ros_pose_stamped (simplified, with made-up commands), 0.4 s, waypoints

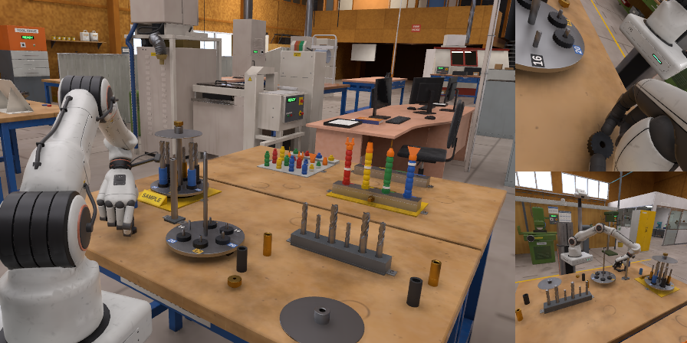R 572 224 -1, 0 -1 -100, -87 -50 0, 17, tips 24 39 154, 24 93 156, 9 62 96, -14 57 86, -30 57 77. Base. Camera -402 -498 539, 91 30 -28, 32 -95 3
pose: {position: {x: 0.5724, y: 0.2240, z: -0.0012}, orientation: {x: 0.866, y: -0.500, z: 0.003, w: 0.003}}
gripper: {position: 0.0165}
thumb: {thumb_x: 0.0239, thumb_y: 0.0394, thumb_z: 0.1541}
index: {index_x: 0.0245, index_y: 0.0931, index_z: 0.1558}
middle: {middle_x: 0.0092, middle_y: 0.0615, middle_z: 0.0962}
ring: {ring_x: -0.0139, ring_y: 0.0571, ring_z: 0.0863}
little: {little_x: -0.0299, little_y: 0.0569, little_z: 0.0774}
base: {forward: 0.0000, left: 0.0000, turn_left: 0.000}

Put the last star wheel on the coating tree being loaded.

pose: {position: {x: 0.5730, y: 0.2143, z: 0.0232}, orientation: {x: 0.866, y: -0.500, z: 0.003, w: 0.002}}
gripper: {position: 0.0025}
thumb: {thumb_x: 0.0249, thumb_y: 0.0499, thumb_z: 0.1508}
index: {index_x: 0.0261, index_y: 0.0832, index_z: 0.1521}
middle: {middle_x: 0.0092, middle_y: 0.0621, middle_z: 0.0909}
ring: {ring_x: -0.0138, ring_y: 0.0584, ring_z: 0.0811}
little: {little_x: -0.0302, little_y: 0.0585, little_z: 0.0734}
base: {forward: -0.0004, left: -0.0003, turn_left: 0.000}
